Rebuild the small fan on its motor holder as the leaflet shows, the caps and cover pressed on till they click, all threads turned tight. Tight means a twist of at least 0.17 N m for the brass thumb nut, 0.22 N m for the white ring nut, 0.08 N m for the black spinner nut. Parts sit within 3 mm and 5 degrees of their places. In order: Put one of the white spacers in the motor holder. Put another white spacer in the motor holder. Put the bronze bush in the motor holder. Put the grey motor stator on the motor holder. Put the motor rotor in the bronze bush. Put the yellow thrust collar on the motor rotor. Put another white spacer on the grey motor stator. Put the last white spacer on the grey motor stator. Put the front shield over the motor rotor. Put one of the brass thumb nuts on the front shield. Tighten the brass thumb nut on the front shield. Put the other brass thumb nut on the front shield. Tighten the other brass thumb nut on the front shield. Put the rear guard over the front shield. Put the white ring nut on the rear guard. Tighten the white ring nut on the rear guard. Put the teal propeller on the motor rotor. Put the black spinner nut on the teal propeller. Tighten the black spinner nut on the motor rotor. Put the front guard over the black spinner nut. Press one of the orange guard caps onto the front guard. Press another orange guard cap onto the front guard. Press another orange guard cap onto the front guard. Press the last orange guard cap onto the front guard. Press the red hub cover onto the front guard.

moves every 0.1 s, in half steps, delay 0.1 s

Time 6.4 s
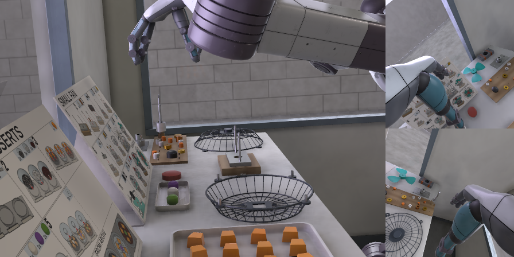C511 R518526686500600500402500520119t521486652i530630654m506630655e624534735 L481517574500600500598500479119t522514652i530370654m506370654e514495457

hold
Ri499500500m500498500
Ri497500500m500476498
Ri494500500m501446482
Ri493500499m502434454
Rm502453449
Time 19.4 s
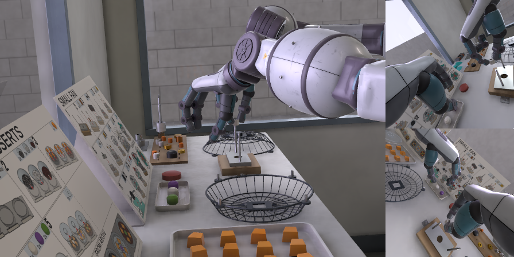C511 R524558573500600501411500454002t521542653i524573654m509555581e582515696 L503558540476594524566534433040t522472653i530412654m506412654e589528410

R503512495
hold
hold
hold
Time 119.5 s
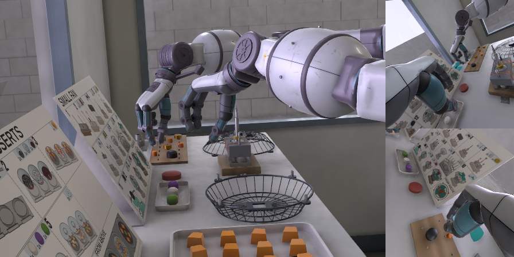C511 R470573608500600500428500431002t522542653i524573655m509555580e580521693 L503558541476594524566534433040t522472653i530412654m506412654e589528410

R572442449500510500500e522462523
R582444445500512500500
R584442443500512500500
R584444443500512498500
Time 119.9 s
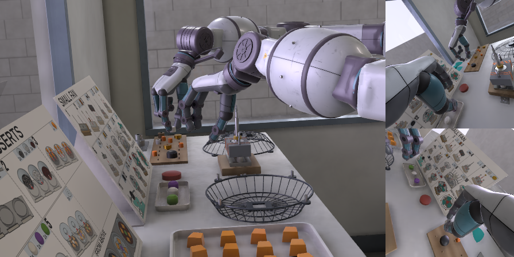C511 R486562598500600500423500436002t522542653i524573655m509555580e584514697 L503558540476594525566534433040t522472653i530412654m506412654e590528410

R581444441500512498500e509462507
R581442441500512498500
R581442441500512500500
R584442443500512498500
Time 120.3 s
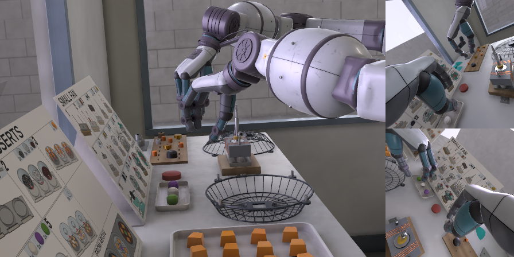C511 R500552588500600500418500443002t522542653i524573655m509555580e586509698 L503558540476594524566534433040t522472653i530412654m506412654e589528410

R582444443500512498500e494462489
R581452441500512498500e489458482
R578470444500512500500e486464480
R565508454502510498500e487486484
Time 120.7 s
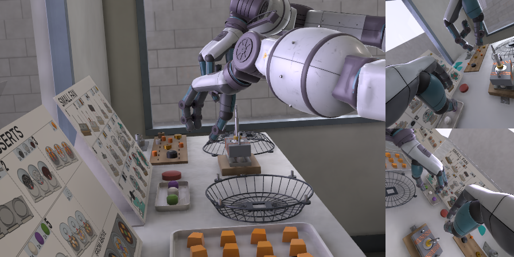C511 R517542577500600500413500450002t522542653i524573655m509555580e585501697 L503558541476594524566534433040t522472653i530412654m506412654e589528410

R547546467500506498500e488506488
R524572484500504498500e489528496 Le500504500
R509576494e494534499
R502568500
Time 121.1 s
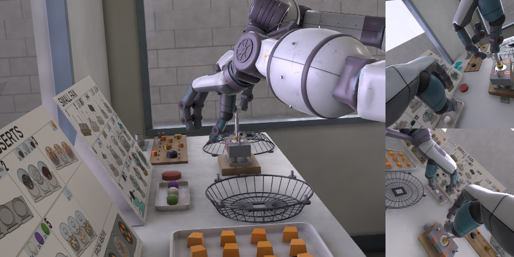C511 R525553571500600500411500454002t522542653i524573655m509555580e582503694 L503558540476594524566534433040t522472653i530412654m506412654e589529410

R502556500
R500532500
hold
hold
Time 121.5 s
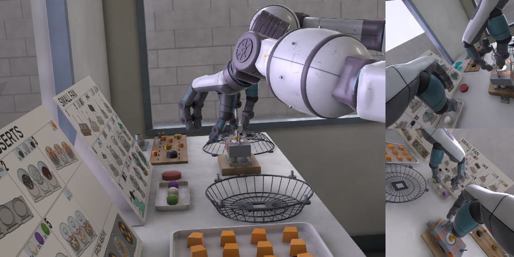C511 R525560571500600500411500454002t522542653i524573655m509555580e582507695 L503558540476594524566534433040t522472653i530412654m506412654e589529410

R500500500
R498504500
R498506500
R498508500
R498508502
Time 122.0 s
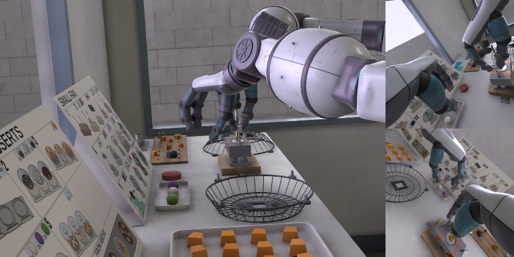C511 R525561571500600500411500454002t522542653i524573655m509555580e582508695 L503558540476594524566534433040t522472653i530412654m506412654e589529410

R500508502
R500508500
hold
hold
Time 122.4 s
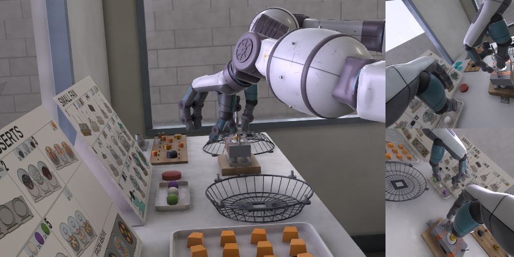C511 R525563571500600500411500454002t522542653i524573655m509555580e582509695 L503558540476594524566534433040t522472653i530412654m506412654e589529410

hold
R500518500
R500536500
R500542500
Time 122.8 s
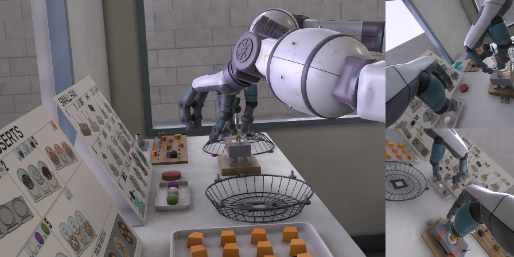C511 R525566571500600500411500454002t522542653i524573655m509555580e582511695 L503558540476594524566534433040t522472653i530412654m506412654e589529410

R500528500e500508500
R502514500
hold
hold
